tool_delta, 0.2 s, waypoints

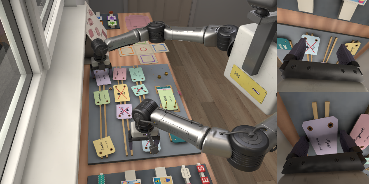R -185 856 1115, 0 100 0, 96 0 28, 88. L 43 779 578, 0 100 0, -99 0 -12, 88. Base. Camera 894, 2 66 75, 100 -3 0

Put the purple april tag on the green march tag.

R501500503500500500499 L499500500 B500500500
